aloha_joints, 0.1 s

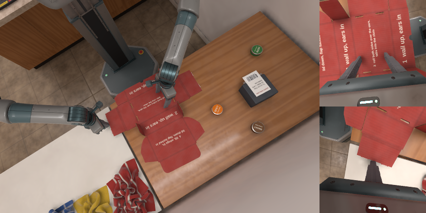R joints 68 42 -100 94 -109 66 -39, 577 -255 15, 0 2 -100, 99 11 0, 0. L joints 67 26 -96 78 85 -58 134, 628 80 18, -3 -29 -96, -99 11 0, 88. Torso joints 835. Base. Camera 950 30 922, -31 2 -95, 53 83 -16
[1.166, 0.454, -1.679, 1.361, 1.479, -1.010, 2.342, 0.68, 1.188, 0.725, -1.751, 1.633, -1.899, 1.153, -0.676, 0.00, 0.835, 0.000, 0.000, 0.000]

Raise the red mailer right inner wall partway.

[1.149, 0.444, -1.680, 1.333, 1.486, -0.999, 2.316, 0.69, 1.194, 0.763, -1.717, 1.660, -1.846, 1.116, -0.727, 0.00, 0.834, 0.000, 0.000, 0.000]
